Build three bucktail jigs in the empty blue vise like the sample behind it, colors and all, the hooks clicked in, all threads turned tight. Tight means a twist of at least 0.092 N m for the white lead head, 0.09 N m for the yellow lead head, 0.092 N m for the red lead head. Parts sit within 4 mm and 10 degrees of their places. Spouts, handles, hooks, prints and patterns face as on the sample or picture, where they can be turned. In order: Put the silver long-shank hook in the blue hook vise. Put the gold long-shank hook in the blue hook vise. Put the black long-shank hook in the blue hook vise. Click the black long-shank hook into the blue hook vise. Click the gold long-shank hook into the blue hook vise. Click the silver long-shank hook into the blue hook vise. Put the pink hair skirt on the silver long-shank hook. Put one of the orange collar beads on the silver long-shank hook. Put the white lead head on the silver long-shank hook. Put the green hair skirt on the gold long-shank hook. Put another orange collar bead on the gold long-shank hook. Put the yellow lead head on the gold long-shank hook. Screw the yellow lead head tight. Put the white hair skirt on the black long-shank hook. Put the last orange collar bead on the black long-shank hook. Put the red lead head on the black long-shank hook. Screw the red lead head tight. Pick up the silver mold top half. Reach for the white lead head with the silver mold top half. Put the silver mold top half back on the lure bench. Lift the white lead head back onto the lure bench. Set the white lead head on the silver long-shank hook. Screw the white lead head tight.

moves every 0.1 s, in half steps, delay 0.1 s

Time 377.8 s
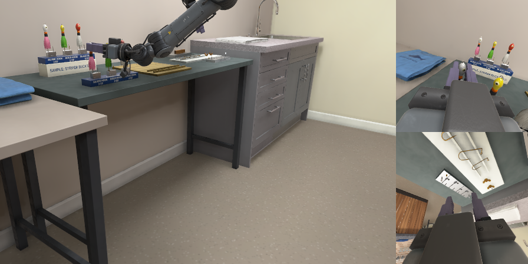C521 R507525760537591518456500590045e531418776 L397531560404491525525501597018e521480543

L499500502500500500514
hold
hold
hold
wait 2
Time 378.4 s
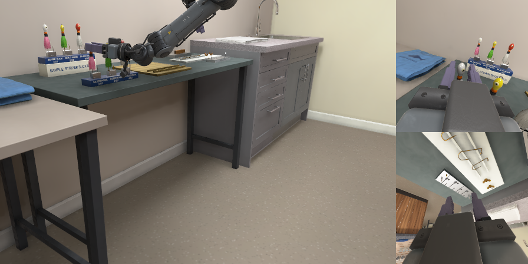C521 R507525760537591518456500590045e531418776 L396531561404491525525501597032e521481543

hold
L500500500500500496500
L500500500498500490500
L499502497495500482500
L498502499494500475500
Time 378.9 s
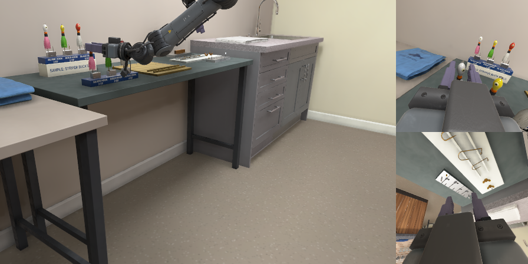C521 R507525760537591518456500590045e531418776 L397531561403494525525500597032e522480542

L500502500492502470500
L500500500491500467500
L500502500492500465500
L500502500492500465500
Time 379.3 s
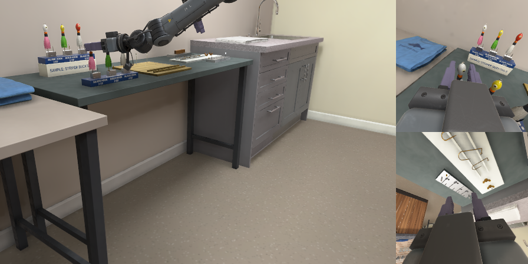C521 R507525760537591518456500590045e531418776 L396531560405517525525500597032e525474536

L500502500492500465500
L500502500491500467500
L500502500490500466500
L502502501490500464500
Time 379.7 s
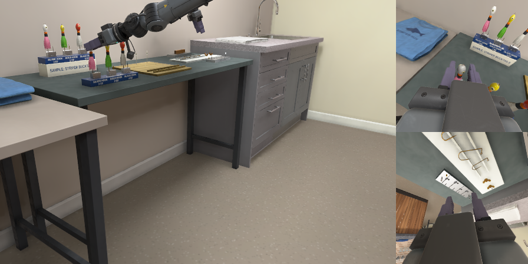C521 R507525760537591518456500590045e531418776 L396532560412543523525500597032e524469529

L500502500492500465500
L500504500492500465500e451482454
L500502500492500465500
L500502500490500464500
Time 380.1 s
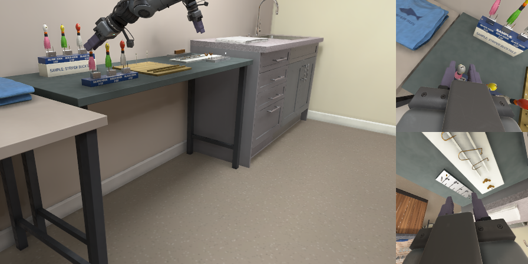C521 R507525760537591518456500590045e531418776 L397533561427565519525499597032e516465520

L502502501490502464500
L502502501492500465500
L502502501492500465500
L502502501490500464500
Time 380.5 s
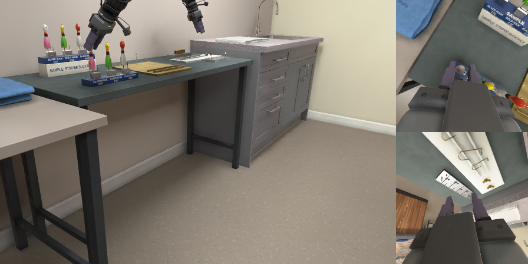C521 R507525760537591518456500590045e531418776 L397533561447583514525499597032e500463512

L500502500490500464500
L500502500493500463500
L504504502493500463500e376468494
L504502500491500463500e377456497
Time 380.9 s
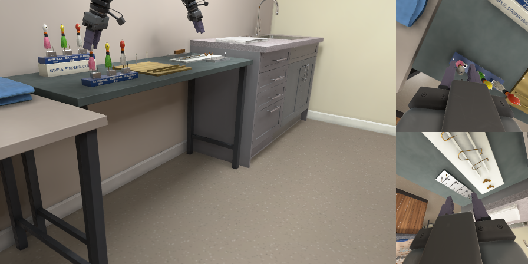C521 R507525760537591518456500590045e531418776 L397533561470595508525500597032e477461509

L504502497492500465500e390458507
L503500499494500471500e413470514
L504500500495500478500e442482514
L503500499496500485500e464488510
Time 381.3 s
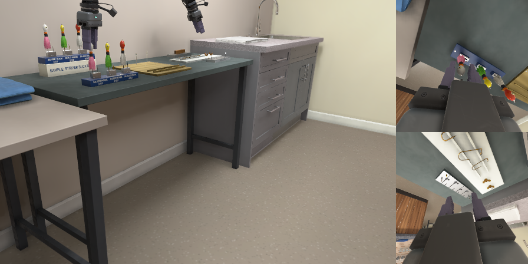C521 R507525760537591518456500590045e531418776 L398533560493600502525500597032e454452510

hold
hold
hold
hold
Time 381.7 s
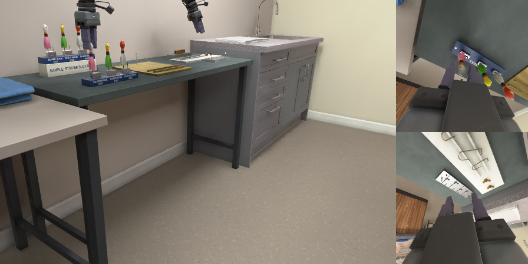C521 R507525760537591518456500590045e531418776 L398533560500600500525500597032e449451511

hold
hold
Le496492498
L500500500500494500500e494484495
L500500500500466500500e485466490
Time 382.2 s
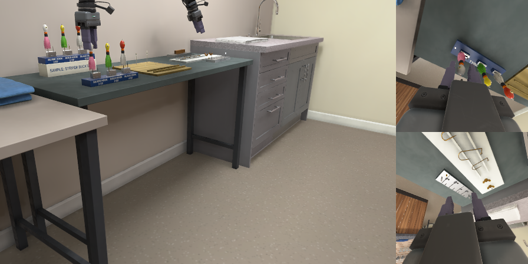C521 R507525760537591518456500590045e531418776 L398534560500600500525500597032e449450511

L500500500500434500500e477452489
L498498499500422500500e476448491
L500498500500418500500e483462494
L502500501500418500500
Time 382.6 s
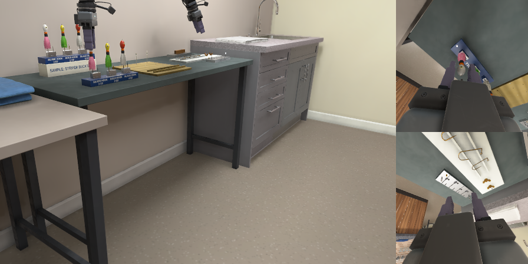C521 R507525760537591518456500590045e531418776 L398533560500600500484500599032e445441509

L502502501500424500500
L500500500502452501500
hold
hold
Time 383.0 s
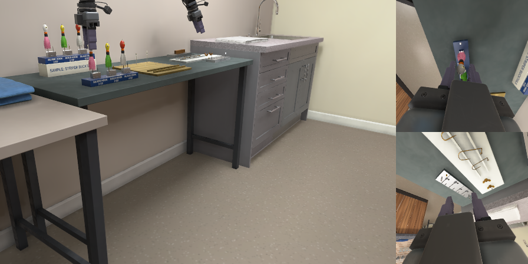C521 R507525760537591518456500590045e531418776 L398534560500600500437499578032e444440509

L499500502500500500468
hold
hold
hold
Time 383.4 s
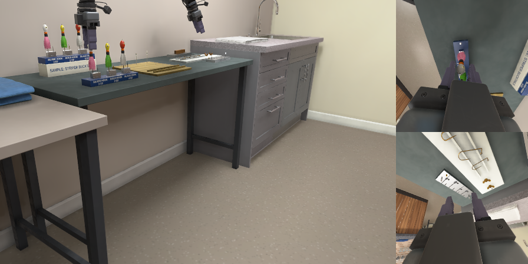C521 R507525760537591518456500590045e531418776 L398533560500600501436499577032e444440509

hold
hold
L497500501500508500500
L497500501500548500500
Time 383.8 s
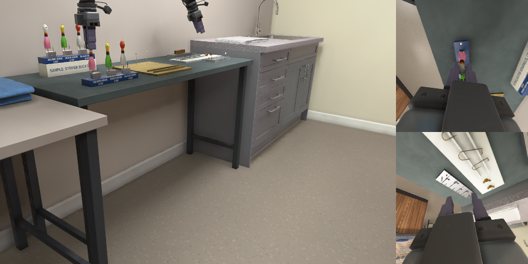C521 R507525760537591518456500590045e531418776 L398533560500600500436499577018e445440509

L499500502500588500500
L499500502500606500500
L497500501500610500500
L497500501500612500500
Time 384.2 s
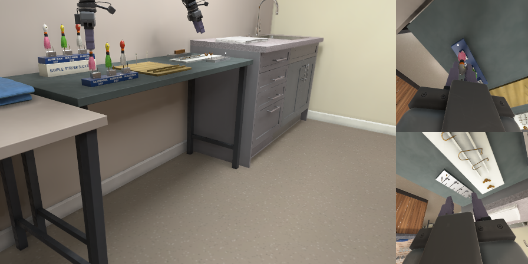C521 R507525760537591518456500590045e531418776 L398533560500600501486499599018e444438509

L499500502500612500500
L498500504500612500500
L498500504500612500500
L498500504500610500500
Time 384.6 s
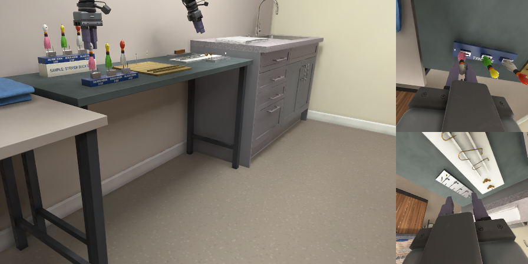C521 R507525760537591518456500590045e531418776 L398534560501600500565499576018e442437509

L498500504502610501500
L498500504502610501500
L498500504500612500500
L498500504502612501500
